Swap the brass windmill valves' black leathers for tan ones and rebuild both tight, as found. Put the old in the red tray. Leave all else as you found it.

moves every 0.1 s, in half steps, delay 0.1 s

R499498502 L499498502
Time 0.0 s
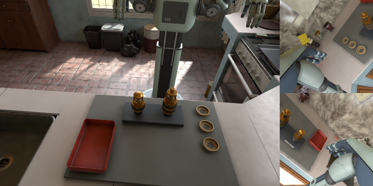C543 R486556432501600500482500402081t513490603i518589604m503590605r489590602e467517518 L603557416501600500518500598080t513510603i518411604m503411605r489410602e648521491

B503499501
R500500504 B510496502
L499500502 B519492504
B529488507
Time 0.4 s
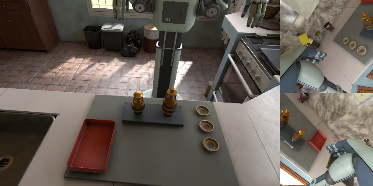C543 R486555430500600500482500402081t513490603i518589604m503590605r489590602e467517516 L603556415500600500517500598080t513510603i518411604m503411605r489410602e647521490

B538484509
B545481510
B550480511
B553479512
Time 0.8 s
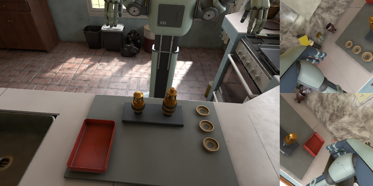C543 R479556412501600500485500401081t513490603i518589604m503590605r489590602e459517500 L596557400500600500515500599080t513510603i518411604m503411605r489410602e639521478

B555478513
B554478512
B551479512
B545481510
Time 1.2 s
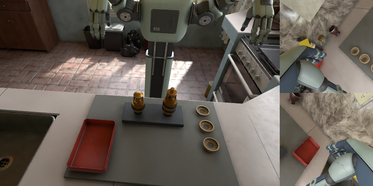C543 R471556389501600500488500401081t513490603i518589604m503590605r489590602e448517476 L589557381501600500511500599080t513510603i518411604m503411605r489410602e629521461

B539484509
R503496508 B531488507
B522491505
B512495503
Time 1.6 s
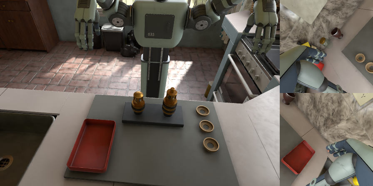C543 R465556372501600500491500400081t513490603i518589604m503590605r489590602e440517459 L584557368501600500509499600080t513510603i518411604m503411605r489410602e622521448

hold
hold
hold
hold
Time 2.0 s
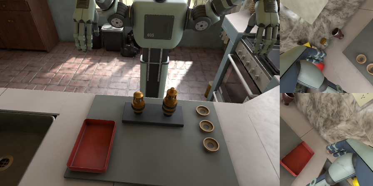C543 R465555371501600500491500400081t513490603i518589604m503590605r489590602e439517455 L584556367500600500508500600080t513510603i518411604m503411605r489410602e621521445

hold
hold
hold
hold
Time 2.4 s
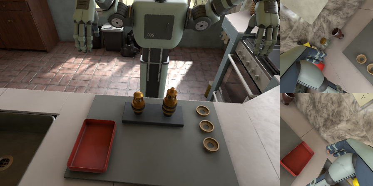C543 R465556370501600500491500400081t513490603i518589604m503590605r489590602e439517455 L584557366501600500508500600080t513510603i518411604m503411605r489410602e621521445

hold
R509512504500492500500 L487508505500508500500
R519528501500482500500 L472522504500518500500
R530544502500472500500 L456536501500528500500
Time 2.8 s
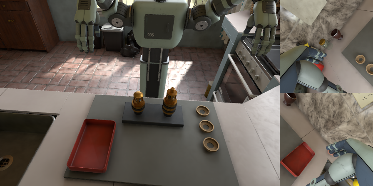C543 R467557371500600500495500400081t513490603i518589604m503590605r489590602e438517455 L582558367500600500512500599080t513510603i518411604m503411605r489410602e621522445

R536552502500466500500 L445544503500534500500
R542556504500462500500 L439546505500538500500
R541556506500460500500 L440546508500540500500
R541556506498462499500 L440548508499540502500
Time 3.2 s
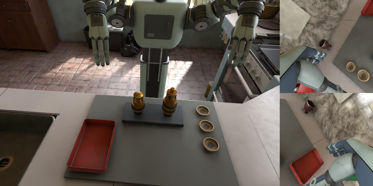C543 R474568371500600500520500402081t513490603i518589604m503590605r489590602e433521453 L571567367501600500536499593080t513510603i518411604m503411605r489410602e623525442

R542556504499462497500 L440548508499538502500
R542556504501462498500 L441546506499538502500
R540556504500462500500 L439546505500538500500
R540556504500462500500 L439548505500538500500
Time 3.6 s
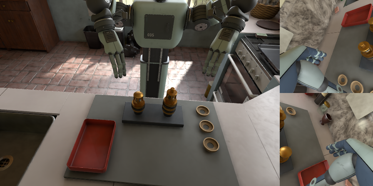C543 R483580372500600500546500411081t513490603i518589604m503590605r489590602e430527449 L558577368500600500561500580080t513510603i518411604m503411605r489410602e623529436

R542556504500462500500t500502501i500498501m500498500r500498500 L441548506500540500500t500499501i500502501m500502500r500502500
R542558504500462500500t500505501i500495501m500495500r500495500 L441548506499540502500t500495501i500505501m500505500r500505500
R542558504500462500500t500508501i500492501m500492500r500492500e503534462 L441548506499538502500t500492501i500508501m500508500r500508500e475524457
R542556504499462497500t500510500i500490500m500490500r500490500 L441546506499538502500t500490501i500510500m500510500r500510500e471524455
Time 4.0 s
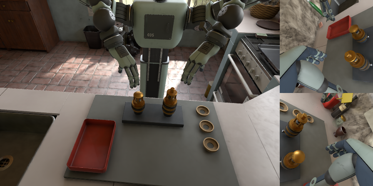C543 R492592372500600500568500427080t513493604i518585605m503586605r490586602e430532443 L546588369500600500581500559080t513507604i518415605m503414605r490413602e619532429

R540554504499462497500t500511500i500490500m500489500r500489500 L441544506500538500500t500489500i500510500m500511500r500511500e466522458
R533546505500468500500t500503500i500500499m500499500r500494500 L452538506500530500500t500496500i500501500m500501500r500506500
R526534506500476500500t500507500i500497500m500497500r500494500 L465528505500522500500t500494500i500503500m500502500r500506500
R516516504t500502500r500499500 L483514504499512502500t500498500i500501500m500502500r500501500
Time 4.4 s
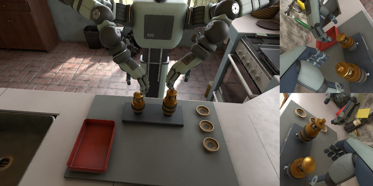C543 R499603372500600500584500446062t513502604i518577605m503578605r490576602e432538435 L535597369500600500592499538061t513497605i518423606m503422605r490424602e613536421

R507504505500496500500t500504500i500494500m500495500r500497500 L494504504t500496500i500504500m500505500r500503500
Rm500495500 Li500504500m500505500
Rt500507500i500496500m500498500 Lt500495500i500503500m500501500
Rt500501500i500499500m500499500 Lt500488500i500506500m500502500
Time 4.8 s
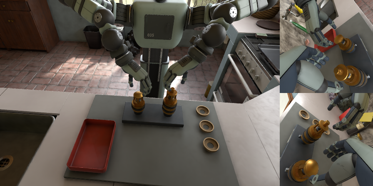C543 R501604372500600500586500449053t513506604i518572605m503573605r490573602e433539434 L533598369500600500594500535053t513493605i518427605m503427605r490427602e611537420

Rm500499500 Lt500499500i500501500m500501500
Ri500501500 Lt500503500
Li500498500
hold
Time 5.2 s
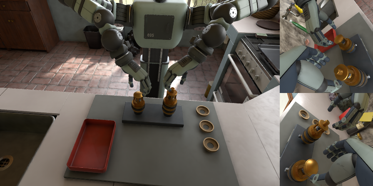C543 R500604372500600500586500449051t513508604i518571605m503572605r490572602e433539434 L533598369500600500594500535049t513491605i518429605m504428605r490428602e611537419

hold
hold
R497508503 L498508504
R494520504 L496522505
R496538505 L496540505
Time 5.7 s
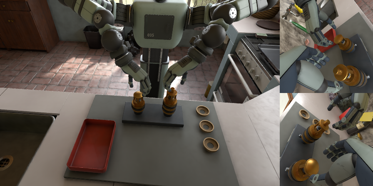C543 R500606372500600500586500449052t513507604i518572605m503572605r490572602e433539434 L533599369500600500594500535051t513493605i518429605m504428605r490428602e611537419

R498550504 L498550504
R499556502 L502558501
R499552502t500502500i500498500m500498500r500498500 L502554501t500499500i500501500m500502500r500502500
R501542503t500505500i500494500m500495500r500495500 L501544503t500495500i500505500m500505500r500505500
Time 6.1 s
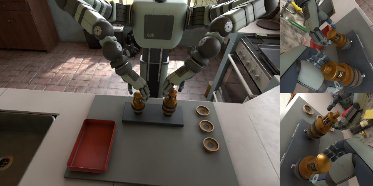C543 R500616372500600500586500449052t513507604i518572605m503572605r490572602e432543432 L533610370500600500594500535051t513493605i518429605m504428605r490428602e611541417

R500526504t500509500i500491500m500492500r500492500 L498528504t500492500i500508500m500508500r500508500
R500512504t500511500i500489500m500490500r500490500 L500514504t500489500i500510500m500510500r500510500
Rt500503500i500498500m500499500r500494500 Lt500498500i500501500m500501500r500505500
Rt501511498i500493499m500498499r500496500 Lt501490498i500506499m500501499
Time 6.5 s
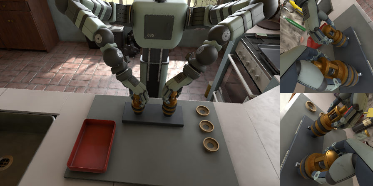C543 R500621373500600500586500449036t513515605i518564605m503564606r490563602e432546430 L532615370500600500594501535037t513484605i518435606m503435606r490437602e611544415

Rt502524493i499486497m500495498 L503500503t502478494i500513497m500505498
Rt503532489i499481495m500491497 Lt503470489i499519495m500509497
R501500503500492500500t503530489i499481495 L501500503500494500500t503472490
R502500501500454500500t503532488i500477494m500488497r500497500 L501500503500454500500t503469488i499523494m501513497r500503500
R502500501500412500500r500496500 L499500502501412498500r500505500e483484499
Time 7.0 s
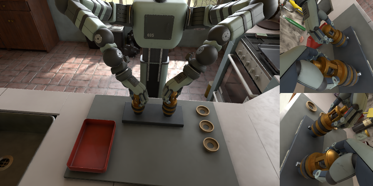C543 R499621373500600500587500450033t513518604i517564605m503564605r490561602e432546430 L533616370500600500593500536033t512481604i517435605m503435605r490437602e611544415

R502500501500390500500 L499500502501390498500
R502500501500388500500 L501500503500388500500
R501500503500390500500 L502500501498388499500
R501500503500392500500t503528490i498480495m501491498 L504500502498392499500t503473491i499520496m500511498e374470486
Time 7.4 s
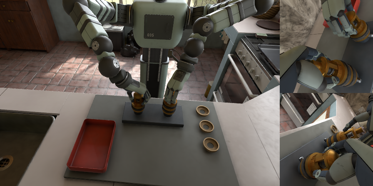C543 R499621372500600500598500518033t512518604i519564605m503563605r490557602e443546423 L532615370500600501548500588033t512481604i518435605m504435605r490442602e603538415

R501500503500424500500t501512497i499492498m500496499 L504500502498424499500t501488497i500508499m500504499
R501500503500466500500t501500500i501500500m500499500 L504500502500464500500t499500500i500499500m500499500
Rt500499500i501500500m500500499r500501500 Lt499500500r500499500
Rt500499500i501500500m500501500r500502500 Lt499500500i499499500m500499500r500498500
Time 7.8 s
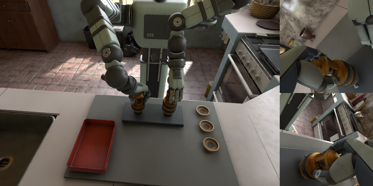C543 R500621372501600500575499566035t512517604i518565605m502564605r490557602e459546417 L532615370500600499497501600035t513483604i519435605m504435605r490442602e585534413

Ri500501500 Lt499500500i499499500m500498500
Rt500499500i500502500m500503500r500503500 Lt499501500i500498500m500497500r500497500
R501498503t500495500i500505500m500505500r500507500 Lt500504500i500496500m500496500r500495500
Rt500493500i499504500m501505500r500509500 Lt500504499m500498500r500496500
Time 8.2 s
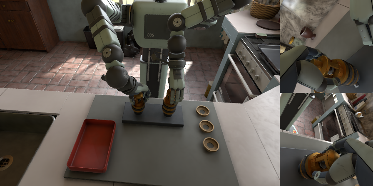C543 R500621372501600500575499566038t512515604i519566605m502565605r490559602e459546417 L532616370500600500496500600038t512484604i518433605m504433605r490440602e585534413

Rt500496500i499502500m501502500 Li500499500r500497500
R502498505i499499500m501500500 L500498504t500503500i500501500m500501500r500495500
Rt500501500i500498500m500498500 Li500502500r500496500
Ri500498500 Li500502500
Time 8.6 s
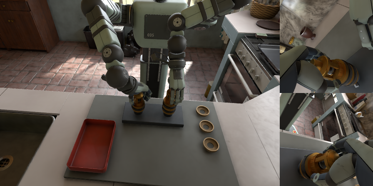C543 R500621372501600500575499566047t512510604i518570605m503569605r490568602e459546417 L532616370500600500496500600044t512488604i518430605m504431605r490435602e585533413

R501498503m500499500 L501498503
hold
R501498503500516500500 L501498503500516500500
R500498504500556500500 L503498503500556500500
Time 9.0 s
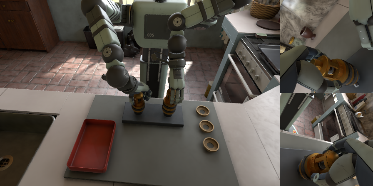C543 R500621372501600500576499565044t512511604i518568605m503568605r490568602e459546417 L532615370500600500497500600045t512490604i518432605m504432605r490432602e585533413

R500498504499592502500 L503498503500592500500
R500498504500608500500e392512540 L503498503500608500500
R500498504500610500500 L503498503499612502500
R498498504500612500500 L501498503499614502500i500502500e566548504
